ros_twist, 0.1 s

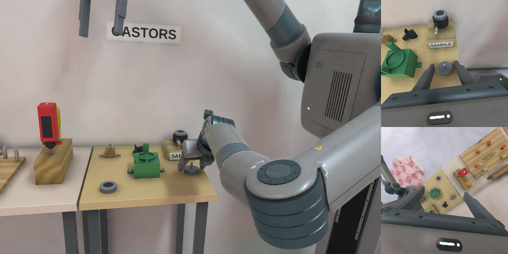R 739 -202 428, 10 24 -97, 71 -70 -10, 128. L 463 -158 24, 6 -69 -72, -100 -9 0, 65. Base. Camera 683 663 437, -23 -92 -31, -97 23 6

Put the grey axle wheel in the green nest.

right_twist: {linear: {x: 0.000, y: 0.000, z: 0.000}, angular: {x: 0.00, y: 0.00, z: 0.00}}
right_gripper: {position: 0.128}
left_twist: {linear: {x: 0.000, y: 0.000, z: 0.000}, angular: {x: 0.00, y: 0.00, z: 0.00}}
left_gripper: {position: 0.025}
cmd_vel: {linear: {x: 0.000, y: 0.000}, angular: {z: 0.00}}
